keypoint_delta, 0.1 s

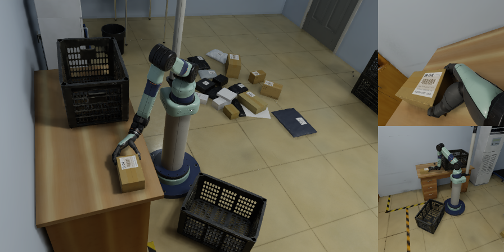R -157 1166 999, 31 45 -84, -94 0 -35, 96, tips 16 -10 123, 21 110 120, 4 108 125, -13 107 121, -28 103 103. Camera 1925, 9 67 74, 99 -13 0

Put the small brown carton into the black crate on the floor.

R500500500493500497506501503t499527502i500488504m500484502r500493502l500502500
